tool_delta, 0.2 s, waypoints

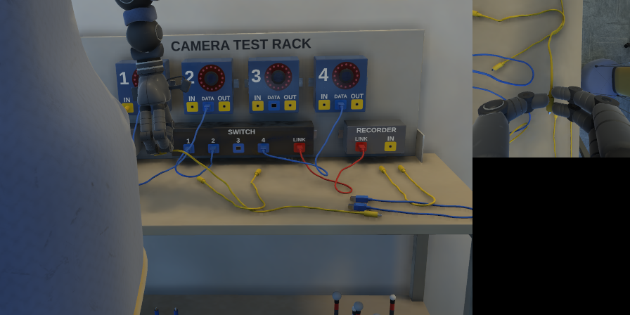R -175 363 1210, 11 99 -10, -13 -8 -99, 3, tips 0 -15 159, 15 10 160, -15 12 161. Camera 1294, -1 30 95, 100 3 0

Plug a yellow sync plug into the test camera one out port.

R490486458491488539497t500519487i500486491m500483490
